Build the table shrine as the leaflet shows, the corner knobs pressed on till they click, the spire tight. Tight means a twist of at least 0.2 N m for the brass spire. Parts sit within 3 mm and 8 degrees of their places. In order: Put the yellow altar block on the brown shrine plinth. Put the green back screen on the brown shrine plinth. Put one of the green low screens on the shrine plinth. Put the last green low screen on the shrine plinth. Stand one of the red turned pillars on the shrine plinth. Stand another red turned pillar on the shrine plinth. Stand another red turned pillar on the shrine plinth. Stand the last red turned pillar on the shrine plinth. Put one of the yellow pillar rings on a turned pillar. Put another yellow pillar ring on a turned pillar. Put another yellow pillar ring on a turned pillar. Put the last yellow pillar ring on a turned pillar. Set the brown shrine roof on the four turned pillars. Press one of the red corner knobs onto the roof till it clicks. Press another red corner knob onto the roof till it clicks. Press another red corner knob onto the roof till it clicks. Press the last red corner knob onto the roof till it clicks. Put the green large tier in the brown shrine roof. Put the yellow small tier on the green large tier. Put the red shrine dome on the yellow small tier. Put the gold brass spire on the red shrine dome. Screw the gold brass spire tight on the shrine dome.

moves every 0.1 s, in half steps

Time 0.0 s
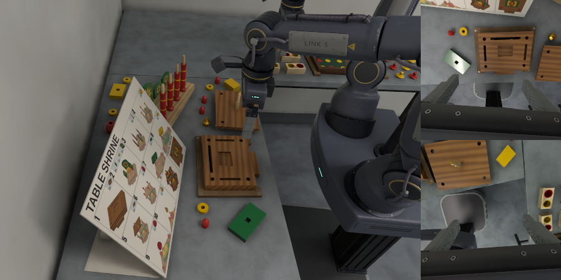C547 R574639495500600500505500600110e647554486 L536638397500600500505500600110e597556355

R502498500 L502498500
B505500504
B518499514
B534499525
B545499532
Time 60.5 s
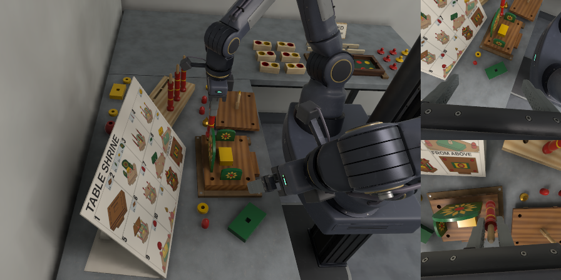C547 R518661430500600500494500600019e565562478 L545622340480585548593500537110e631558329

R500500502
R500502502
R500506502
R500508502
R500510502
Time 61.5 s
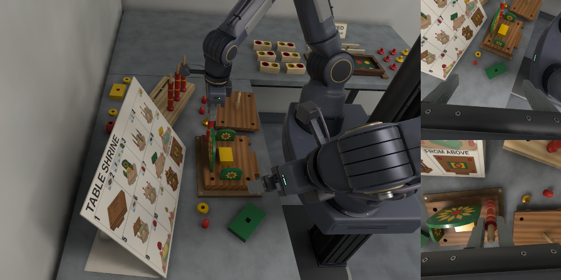C547 R518667430500600500494500600019e562564477 L545622340480585548593500537110e631558329

R502502502
R502500502
hold
hold
R502500502500500500515
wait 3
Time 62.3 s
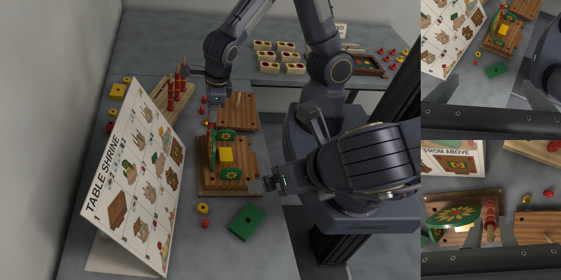C547 R518667430500600500494500600027e562564477 L545622340480585548593500537110e631558329

hold
hold
R502490500
R502474500
R500452502498500500504
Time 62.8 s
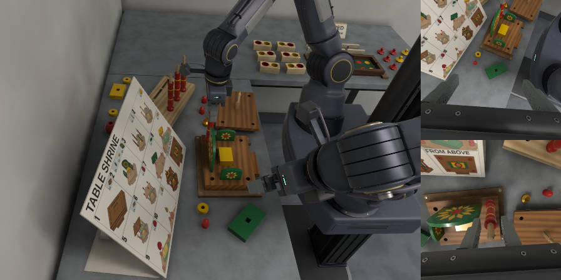C547 R518666430500600500494500600034e563563477 L545622340480585548593500537110e631558329

R500430502
R497418507
R492414512
R477422527
R460438545
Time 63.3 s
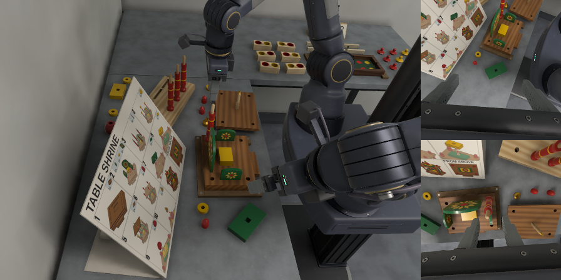C547 R516645433500600500494500600038e572559481 L545622340480585549593500537110e631558329

R447456562
R438474574
R435490579
R432502577
R434512575
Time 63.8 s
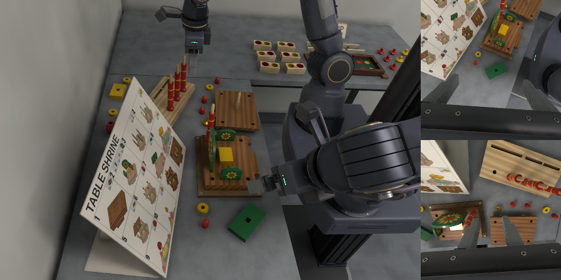C547 R499639451500600499494501600038e567562484 L545622340480585548593500537110e631558329

R434522577e459530519
R442530567
R454534554500500502500
R469534537
R487530517
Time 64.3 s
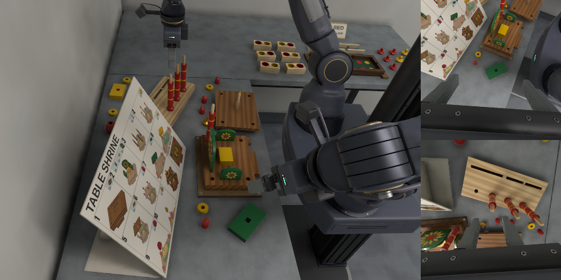C547 R485647466500600499494501600038e558570488 L545622340480585548593500537110e631558329

R497524505
R502510500
hold
hold
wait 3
R502498500
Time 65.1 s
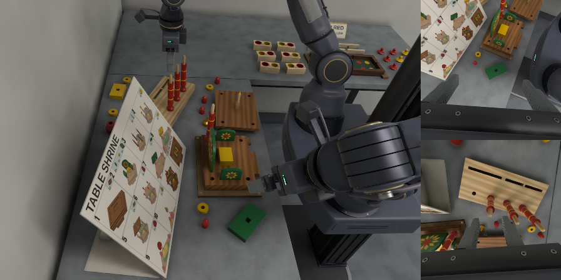C547 R484650467500600500494500600038e557570488 L545622340480585548593500537110e631558329

hold
hold
R502514500
R502530500
R504546499
R504552499
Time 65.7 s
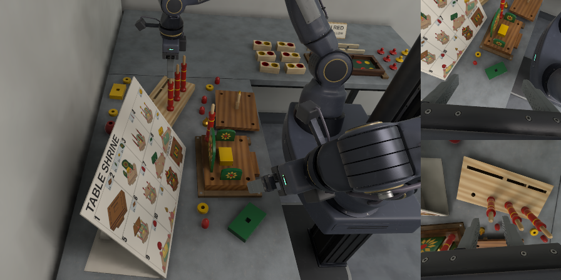C547 R484657467500600500494500600038e556572488 L545622340480585548593500537110e631558329

R502554500
R502554500
R502546502
R502534502
R502516502
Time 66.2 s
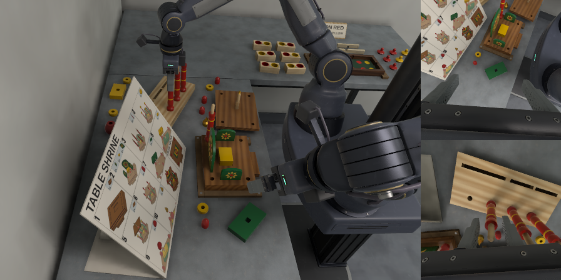C547 R484669467500600500494500600038e551575488 L545622340480585548593500537110e631558329

R502504500
hold
R502498500500500500462
hold
hold
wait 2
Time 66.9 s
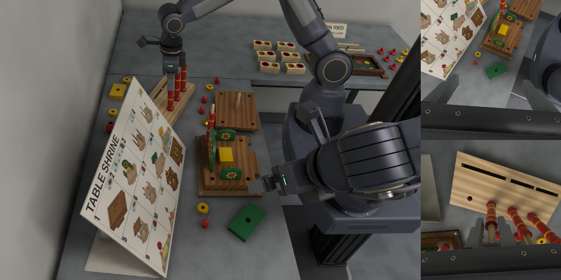C547 R484669467500600500494500600020e551576488 L545622340480585548593500537110e631558329

hold
hold
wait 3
R502480500
R502462500
R502450500
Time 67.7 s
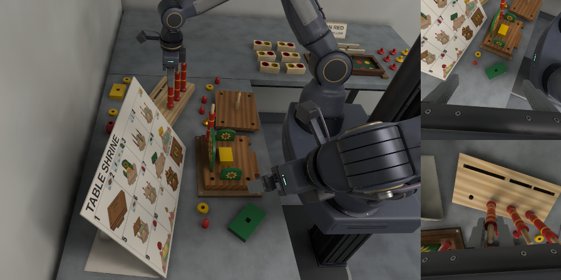C547 R484664466500600500494500600019e553574488 L545622340480585548593500537110e631558329

R502448500
R508448488
R517450472
R526446450
R535442432
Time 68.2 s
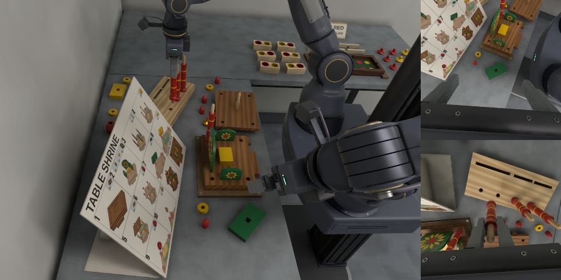C547 R488651459500600500494500600019e558569486 L545622340480585548593500537110e631558329

R541440420
R543442413
R543444411e516484478
R545448409
R546452409
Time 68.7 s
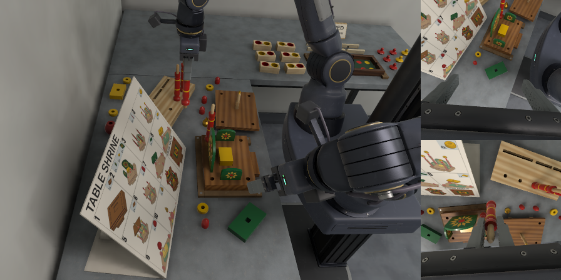C547 R499636436500600500494500600019e563564479 L545622340480585548593500537110e631558329

R548454404
R548458404
R548464404
R547474402
R549482402
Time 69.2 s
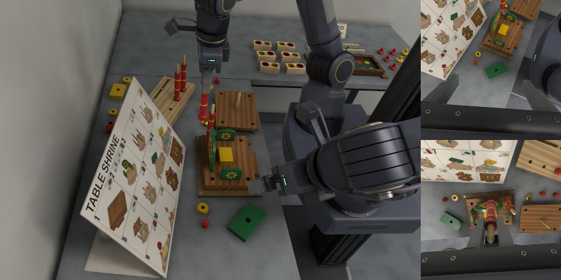C547 R511627410500600500494500600019e564561469 L545622340480585548593500537110e631558329

R548500406
R543518413
R535542432
R525564452
R514588477e474518481
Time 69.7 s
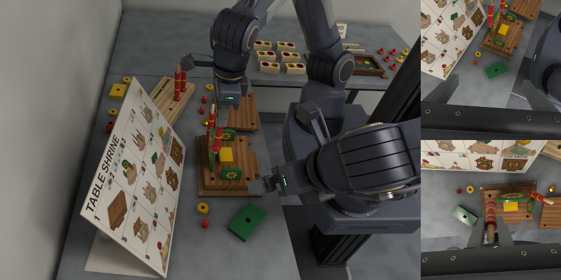C547 R520638391500600500494500600019e561563457 L545622340480585548593500537110e631558329

R507600493e471520488
R504598501e471520490
R502582502
R501560504
R501540504
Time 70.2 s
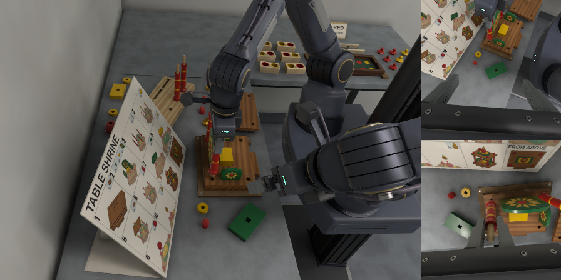C547 R521659391500600500494500600019e554568454 L545622340480585549593500537110e631558329

R502520502
hold
hold
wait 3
R501498504
hold
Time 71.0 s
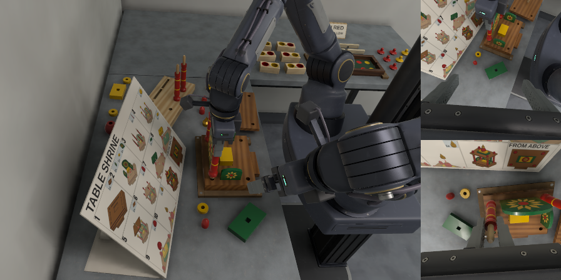C547 R521661391500600500494500600019e553568453 L545622340480585549593500537110e631558329

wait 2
R502500502
R502504502
R502508502
R502510502
R502510502
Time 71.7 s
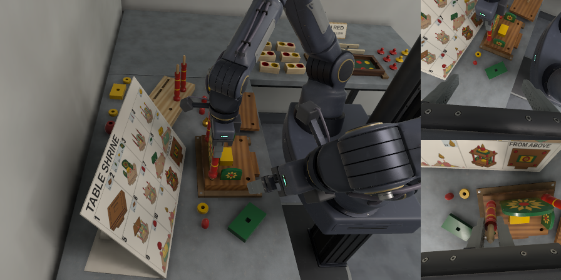C547 R521663391500600500494500600019e553569453 L545622340480585549593500537110e631558329

R502510502
R503514504
R503516504
R500512502
R500508502
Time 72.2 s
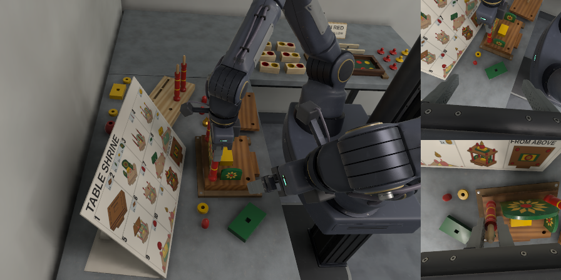C547 R521666391500600500494500600019e552570452 L545622340480585549593500537110e631558329

hold
R502500502
hold
hold
R502500502500500500515
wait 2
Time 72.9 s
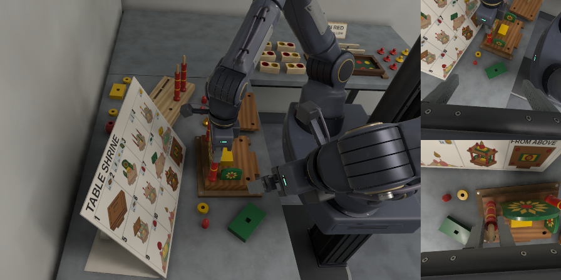C547 R521667391500600500494500600029e552570452 L545622340480585549593500537110e631558329

hold
hold
hold
R502488502500500500504
R502470502
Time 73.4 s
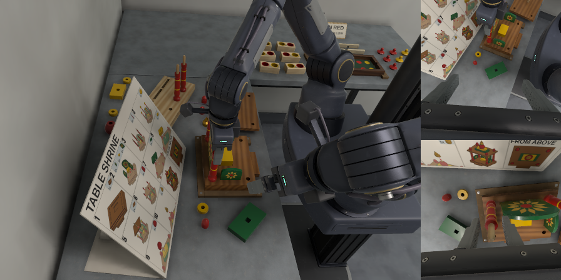C547 R521666391500600500494500600038e552570452 L545622340480585549593500537110e631558329

R500446502
R500424502
R499416513
R492424530
R483434557
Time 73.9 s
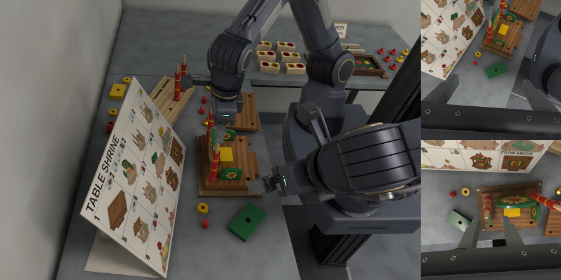C547 R519647394500600500494500600038e558565457 L545622340480585549593500537110e631558329

R474446581
R470460600
R467472607
R463482610e518496559
R464490612e515500554
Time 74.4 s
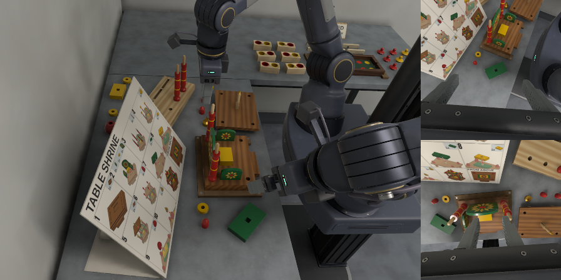C547 R511639418500600500494500600038e564561473 L545622340480585549593500537110e631558329

R463496610
R465500609
R465502607
R463504608
R463508610
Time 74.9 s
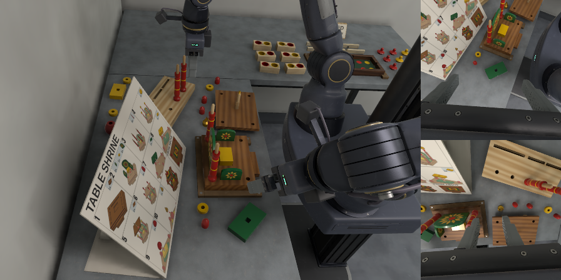C547 R500639449500600500494500600038e568562483 L545622340480585549593500537110e631558329

R465512607
R465516607
R465520607
R469524596
R473526579
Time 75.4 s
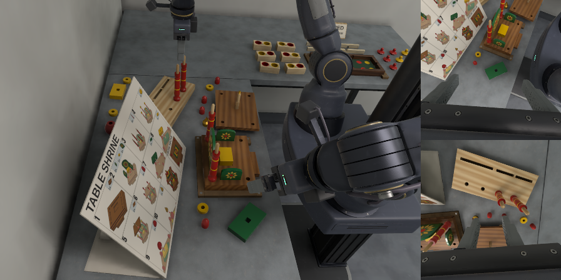C547 R491645476500600500494500600038e566566490 L545622340480585548593500537110e631558329

R484526552
R494526528
R500520508
R500510502
hold
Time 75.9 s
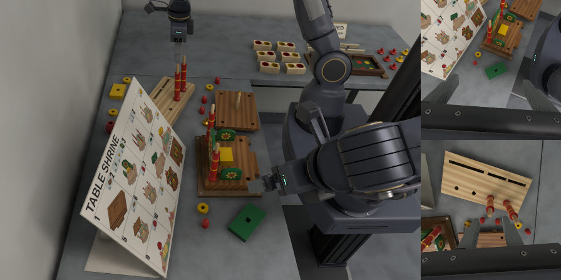C547 R489650481500600500494500600038e563568492 L545622340480585548593500537110e631558329

hold
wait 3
R504500497
hold
hold
hold
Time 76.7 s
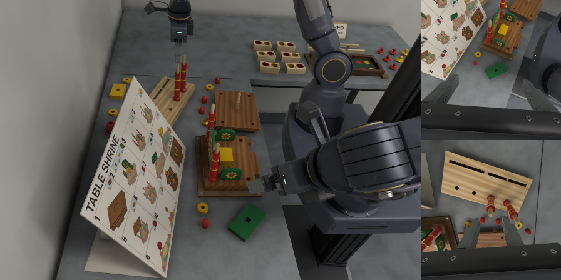C547 R489650481500600500494500600038e563568492 L545622340480585548593500537110e631558329

R502512500
R502530500
R502544502
R502552502
R502554500e482518510
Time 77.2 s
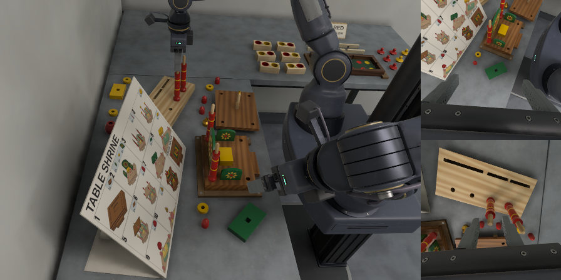C547 R489660481500600500494500600038e561570493 L545622340480585548593500537110e631558329

R502554500
R502544500
R502532500
R502516500
hold
